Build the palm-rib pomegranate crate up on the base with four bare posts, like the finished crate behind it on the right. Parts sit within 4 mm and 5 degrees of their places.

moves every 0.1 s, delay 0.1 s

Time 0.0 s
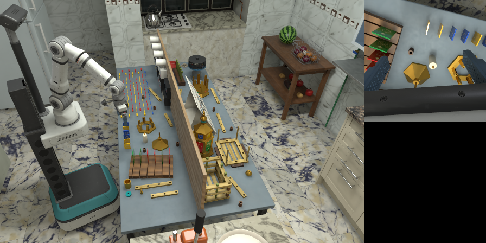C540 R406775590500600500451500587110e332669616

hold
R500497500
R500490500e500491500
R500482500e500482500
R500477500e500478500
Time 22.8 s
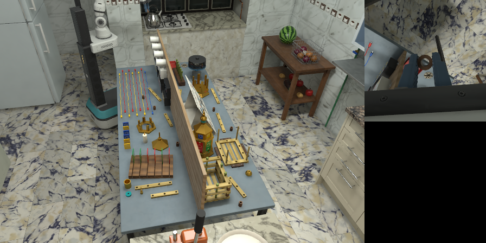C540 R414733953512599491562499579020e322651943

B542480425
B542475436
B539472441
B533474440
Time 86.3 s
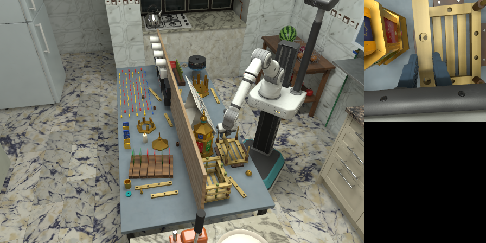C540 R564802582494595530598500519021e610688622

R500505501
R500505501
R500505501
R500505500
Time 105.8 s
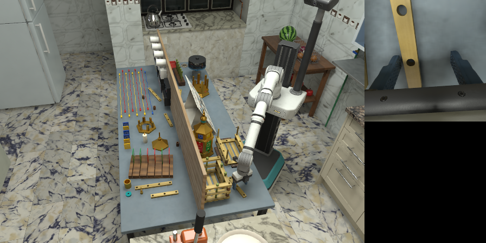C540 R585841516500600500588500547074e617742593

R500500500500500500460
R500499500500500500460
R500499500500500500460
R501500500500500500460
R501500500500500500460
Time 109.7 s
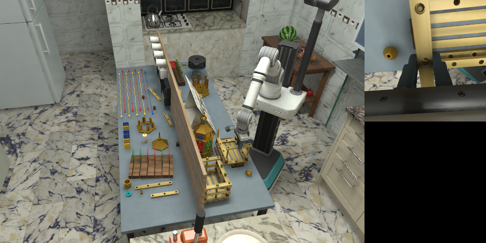C540 R586806562500600500481500598021e619683620

R500505500
R500505500
R500504500
hold
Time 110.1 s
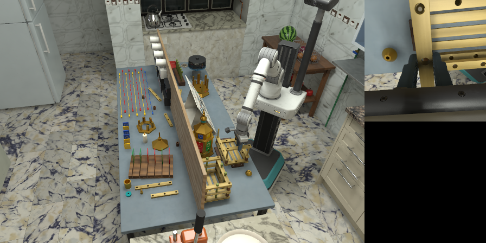C540 R585808562500600500481500598021e618685619

hold
hold
R501507501
R501516501
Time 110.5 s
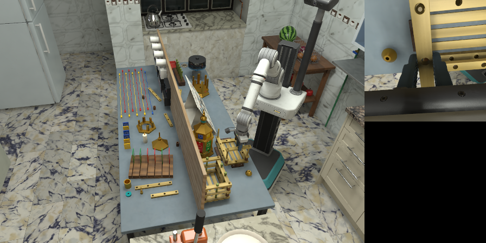C540 R585809562500600500481500598021e618685619

R500523500
R500524500499500501500
R500524501
R500522501
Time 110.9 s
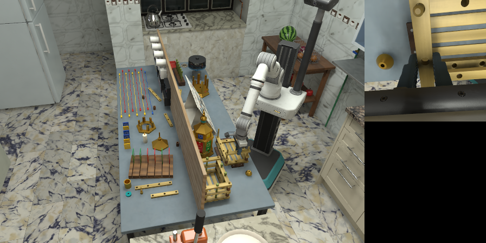C540 R586818562499600499481501598021e616690615

R500518500
R500513500
R500506500
hold
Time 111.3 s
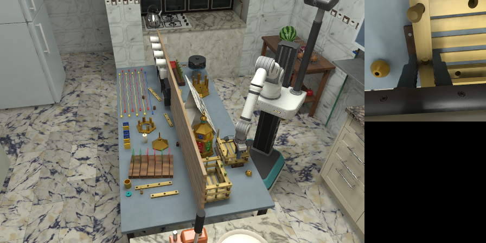C540 R586825562499600499481501598021e615694612

hold
R500500501500500500515
hold
hold
R500499500
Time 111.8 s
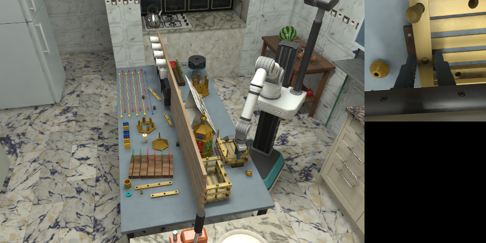C540 R585826562499600499481501598032e614695612

R500497500500500500510
R500488500
R500477501
R498468507500502500500
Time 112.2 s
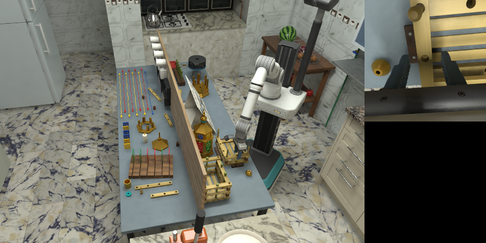C540 R585822562499600499481501598046e615693613

R496465517501504500500
R492469532501508499500
R487476545500513499500
R484483555500515500500
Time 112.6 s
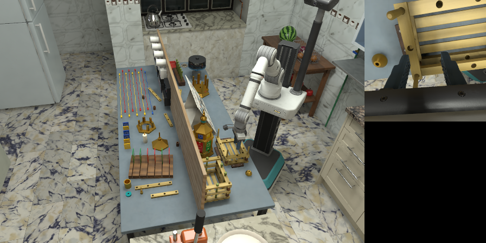C540 R583809572500600499490501599046e617683622

R483488560500516500500
R484491562501517499500
R483492562501517499500
R482493562501517500500
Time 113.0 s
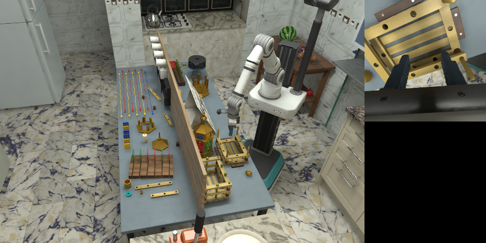C540 R575804597500600499514501599046e614673637

R483493562500517500500
R483493562500517500500
R482493562501517500500
R482493562501516500500
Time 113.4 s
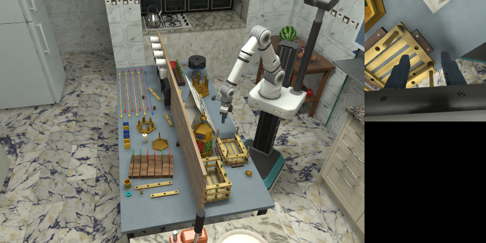C540 R568801624500600498539501592046e611667652

R482494562501516500500
R482494562501517500500
R482495562501517500500
R481494562501517500500
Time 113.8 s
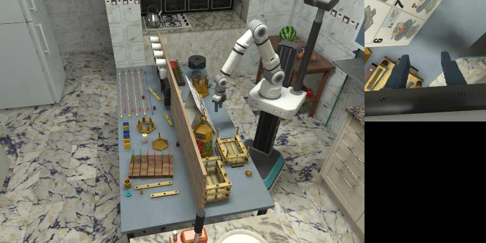C540 R560798650500600499560501580046e609664667

R481494562500517500500
R480495562500517500500
R481495562501517499500
R481494562501517499500
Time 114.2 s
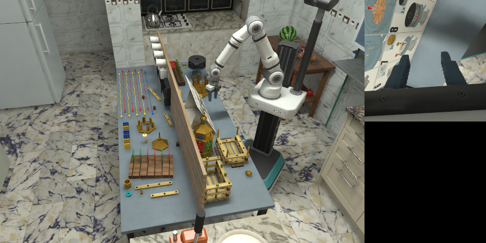C540 R551796680501600498581500559046e606663683

R482494562501517500500
R483494563501517500500
R482494563501517500500
R480495562501517500500
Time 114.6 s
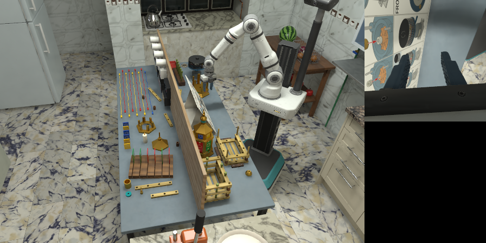C540 R545793704501600498592500540046e604665693

R477496561500517500500
R472500558500516500500
R466504555501515500500
R459510547501513500500
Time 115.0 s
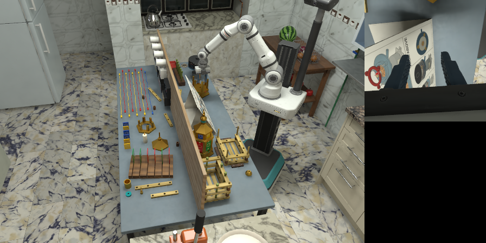C540 R534792729501600497599500516046e599671705

R455514540500512500500
R453520532500509501500
R453524525501507501500
R454528519502505500500
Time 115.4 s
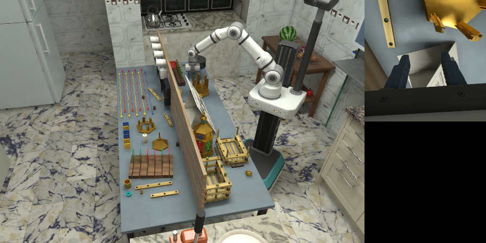C540 R515799745500600497600500500046e586686716

R456532514
R460538511501501501500
R466541508501501501500
R475540504
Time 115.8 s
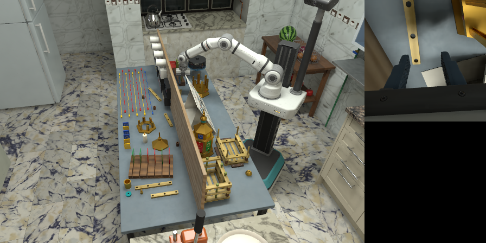C540 R497813752500600499600499496046e573708721

R484537501
R492528500501499501500
R497519499
R499509499
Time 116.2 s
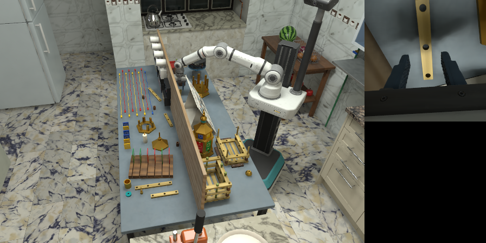C540 R491827753500600500600500496046e567724722

hold
hold
hold
R501509499500501500500
R501518499
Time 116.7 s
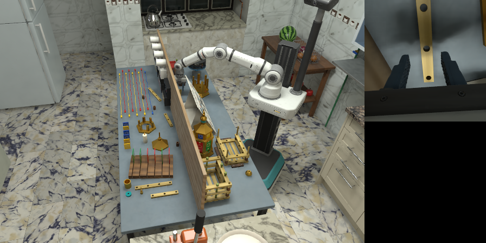C540 R491828752500600500600500496046e567726722

R501524499500501500500
R501524499
R501519499
R500512500
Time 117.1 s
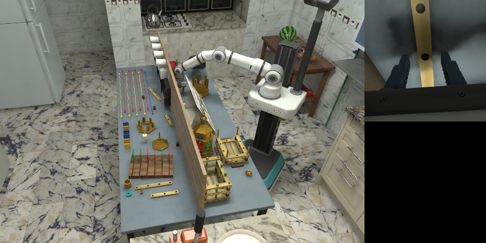C540 R492838752500600500600500495046e566732722

R500506500
hold
hold
R500499500500500500467
hold
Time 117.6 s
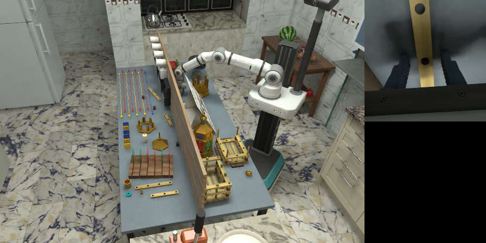C540 R492841752500600500600500495046e565734723

hold
hold
hold
hold
